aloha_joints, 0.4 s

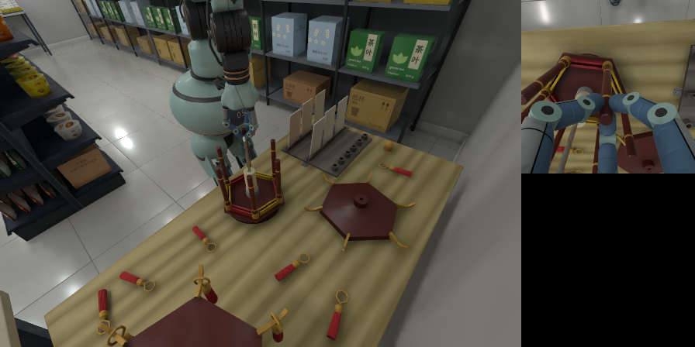R joints 34 18 138 5 21 -89, 261 -185 189, -1 0 -100, 65 76 -1, 7, tips 0 -13 146, 9 5 146, -11 6 146. Torso joints 318. Base. Camera 649 -595 562, -47 55 -69, 81 58 -8
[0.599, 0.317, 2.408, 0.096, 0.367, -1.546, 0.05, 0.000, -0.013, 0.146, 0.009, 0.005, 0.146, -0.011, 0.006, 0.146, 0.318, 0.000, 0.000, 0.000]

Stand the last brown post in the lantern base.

[0.598, 0.328, 2.409, 0.100, 0.353, -1.550, 0.00, 0.000, 0.000, 0.139, -0.006, -0.005, 0.136, 0.005, -0.005, 0.135, 0.318, 0.000, 0.000, 0.000]
